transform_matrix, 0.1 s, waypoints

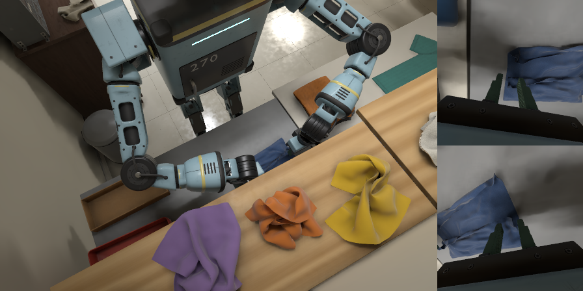R 414 -68 48, -1 10 -99, -1 -99 -10, 30. L 394 155 45, -6 -10 -99, 0 -99 10, 30. Base. Camera 610 -234 1045, -35 13 -93, 47 88 -6
right matrix: 1.000 -0.010 -0.011 0.414 -0.009 -0.995 0.100 -0.068 -0.012 -0.100 -0.995 0.048; gripper: 0.030
left matrix: 0.998 -0.001 -0.062 0.394 -0.008 -0.994 -0.105 0.155 -0.061 0.105 -0.993 0.045; gripper: 0.030
base: 0.000 0.000 0.000

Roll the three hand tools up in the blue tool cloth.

right matrix: 0.989 0.003 0.149 0.433 -0.006 -0.998 0.058 -0.065 0.149 -0.058 -0.987 0.052
left matrix: 0.999 -0.008 0.036 0.400 -0.006 -0.998 -0.057 0.151 0.037 0.056 -0.998 0.050
